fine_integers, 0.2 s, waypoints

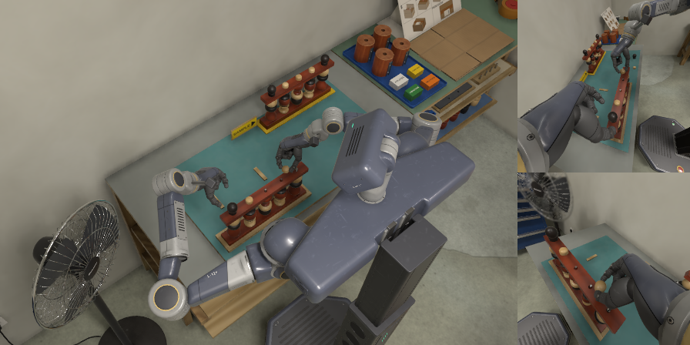R 419 -98 237, -21 35 -92, 87 49 -1, 11, tips 16 29 125, 15 66 126, 6 44 65, -10 43 58, -21 41 53. L 405 177 354, -33 -24 -91, -57 82 -1, 35, tips 15 -13 124, 15 -82 125, 6 -43 74, -10 -40 66, -21 -39 60. Base. Camera -302 617 1650, 44 -36 -82, -63 -78 1
41926,-9846,23692,-13976,-23874,-2802,1081,1606,2933,12460,1524,6585,12560,620,4441,6519,-992,4260,5811,-2131,4086,5281,40451,17721,35432,8218,-26104,1850,3484,1479,-1256,12414,1469,-8152,12543,644,-4328,7427,-958,-4044,6619,-2099,-3949,5990,0,0,0

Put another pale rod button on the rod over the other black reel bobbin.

41652,-7606,23238,-13978,-23921,-2883,0,1681,3553,12332,1592,6012,12435,592,4456,6567,-999,4268,5813,-2090,4085,5294,40463,17741,35445,8220,-26104,1849,3489,1489,-1176,12417,1471,-8169,12544,645,-4329,7437,-961,-4035,6590,-2080,-3951,6000,1,4,0
